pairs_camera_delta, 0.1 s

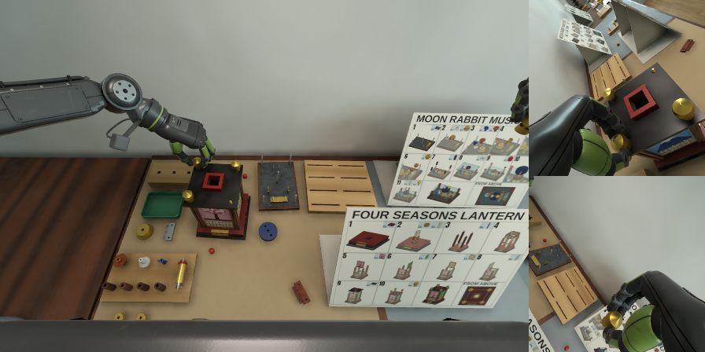R 395 -84 332, 0 57 82, -40 -75 52, 18, tips 14 28 125, 24 61 125, 6 61 126, -10 43 56, -22 42 51. L -175 -37 594, -1 56 83, -100 2 -2, 18, tips 16 -29 124, 24 -62 125, 6 -62 125, -10 -43 56, -22 -42 51. Base. Head 0 55. Camera 680, 0 -57 -82

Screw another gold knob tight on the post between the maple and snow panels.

R: position x=+0 y=+0 z=+0 rotation rx=-0.1 ry=+0.0 rz=+0.0 grip=-15 thumb thumb_x=+1 thumb_y=+8 thumb_z=-2 index index_x=-1 index_y=-4 index_z=-1 middle middle_x=+0 middle_y=-3 middle_z=-1 ring ring_x=+0 ring_y=+0 ring_z=+0 little little_x=+1 little_y=-1 little_z=+1 | L: position x=+0 y=+0 z=+0 rotation rx=-0.1 ry=+15.5 rz=+22.2 grip=-15 thumb thumb_x=-1 thumb_y=-10 thumb_z=-3 index index_x=-1 index_y=+5 index_z=-1 middle middle_x=+0 middle_y=+5 middle_z=-2 ring ring_x=+0 ring_y=+0 ring_z=+0 little little_x=+0 little_y=+0 little_z=+0 | base forward=+0 left=+0 turn_left=+0.0 | head pan=-0.2 tilt=-0.1
